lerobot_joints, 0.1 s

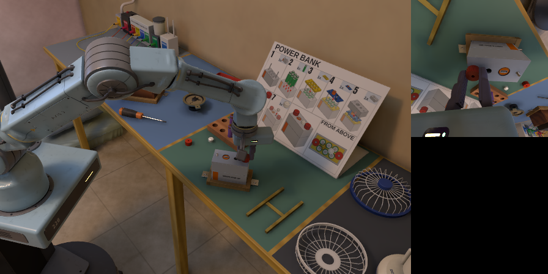R joints -3 51 29 74 -45 72 -91, 649 201 103, 0 0 -100, -96 -29 0, 21. Torso joints 500. Base. Camera 706 -486 725, -18 76 -63, 97 23 0
{"j1.pos": -3.4, "j2.pos": 50.9, "j3.pos": 29.0, "j4.pos": 74.3, "j5.pos": -45.3, "j6.pos": 71.6, "j7.pos": -91.1, "grip.pos": 30, "t1.pos": 500.1, "forward.pos": 0.0, "left.pos": 0.0, "turn_left.pos": 0.0}

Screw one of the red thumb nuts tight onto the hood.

{"j1.pos": -6.7, "j2.pos": 50.4, "j3.pos": 23.5, "j4.pos": 73.6, "j5.pos": -40.2, "j6.pos": 70.9, "j7.pos": -67.1, "grip.pos": 21, "t1.pos": 499.9, "forward.pos": 0.0, "left.pos": -0.1, "turn_left.pos": 0.0}
